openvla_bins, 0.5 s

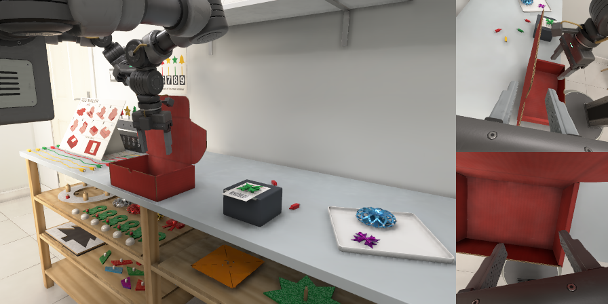R -225 -9 947, 4 92 38, 95 8 -29, 75. L -310 -223 1098, 60 74 -32, -62 17 -77, 40. Base. Camera 1149, 1 -97 -22

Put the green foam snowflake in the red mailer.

203 131 78 128 146 134 175 128 128 128 128 128 128 93 128 128 128
